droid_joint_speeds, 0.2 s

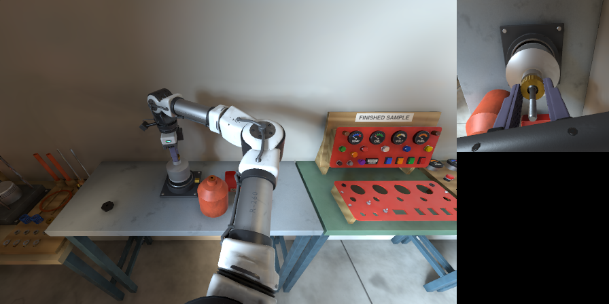R joints 32 104 -93 79 -76 90 -43, 827 80 1019, -1 -1 -100, 100 -1 -1, 30. Torso joints 669. Base. Camera 254 -17 1473, 76 -15 -63, -20 -98 0

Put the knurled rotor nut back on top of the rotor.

[0.01, 0.11, -0.13, 0.02, 0.13, -0.11, 2.11, 0.82, 0.000, 0.000, 0.000, 0.00]
